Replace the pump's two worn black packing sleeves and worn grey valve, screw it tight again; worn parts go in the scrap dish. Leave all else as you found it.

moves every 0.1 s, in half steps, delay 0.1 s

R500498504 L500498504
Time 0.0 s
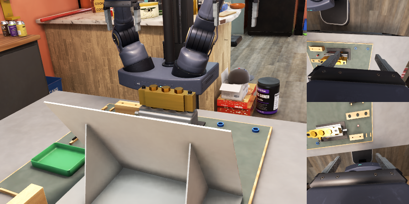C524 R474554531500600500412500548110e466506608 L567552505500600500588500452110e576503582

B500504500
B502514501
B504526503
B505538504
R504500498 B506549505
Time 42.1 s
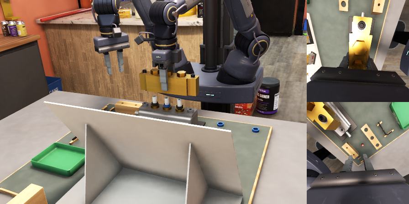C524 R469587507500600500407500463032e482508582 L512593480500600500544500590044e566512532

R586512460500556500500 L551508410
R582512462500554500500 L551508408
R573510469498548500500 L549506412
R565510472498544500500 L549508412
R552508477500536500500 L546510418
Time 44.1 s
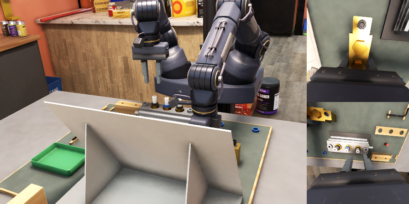C524 R497592493500600500404500528032e496510569 L532630441500600500544500590044e565536504

hold
L500500502500500500520
hold
hold
hold
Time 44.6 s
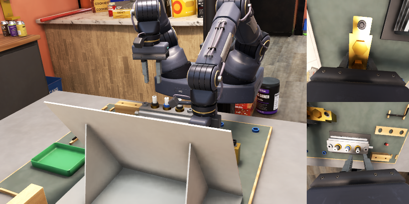C524 R497592493500600500404500528032e496510569 L532630441500600500544500590051e565536504

hold
hold
L502490502
L502474502
L502456502
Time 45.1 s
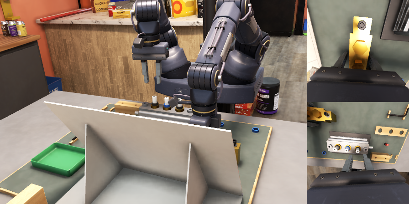C524 R497592493500600500404500528032e496510569 L532629441500600500544500590064e565536504

L500444504
L503434508
L508426517500502500500
L520436542500508500500
L535464578500514500500
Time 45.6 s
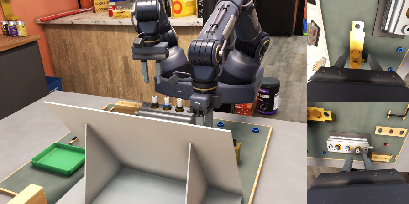C524 R497592493500600500404500528032e496510569 L533612444500600500545500589064e568529508

L547486599500516500500
L550496605500516500500
L547498601502516498500
L545498595502516498500
L542500586500514500500
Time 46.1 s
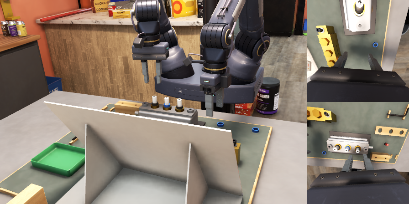C524 R497592493500600500404500528032e496510569 L547609472500600500560500580064e584508527

L535502576500512500500
L527510557502510498500
L518524540502506498500
L510532523
L503528510500502500500
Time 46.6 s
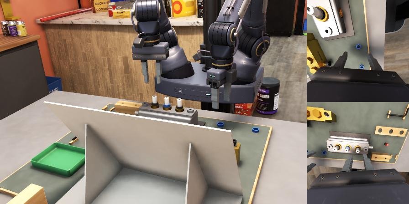C524 R497592493500600500404500528032e496510568 L553613485500600500565500576064e591504533

L502516502
L502506502
L500500502
hold
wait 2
R500518502 L500520502500500500472
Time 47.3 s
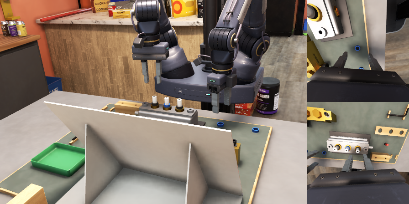C524 R497592493500600500404500528032e496510569 L553617486500600500566500575064e589505532

R502540502 L498540502
R502550504 L498548502
R502548504 L500544502
R500544504 L500538502
R500538502 L500532502
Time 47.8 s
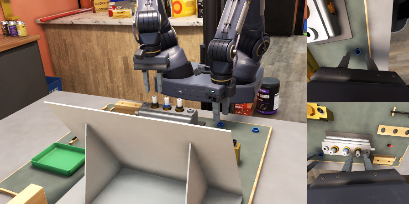C524 R497602493500600500404500528032e496512566 L553626486500600500566500575040e584509527

R500532502 L500524502
R502528502 L502516502
R502520502
R500514502 L500502502
R500506502
